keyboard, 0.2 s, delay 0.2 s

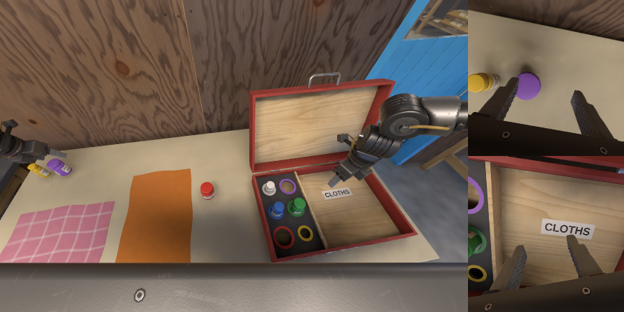R 371 548 294, 0 100 0, 87 0 50, 57. L -726 562 405, -3 93 37, 99 -1 11, 74. Base. Head 0 54. Camera 675, 0 81 59, 100 0 0

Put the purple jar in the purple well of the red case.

L> a4
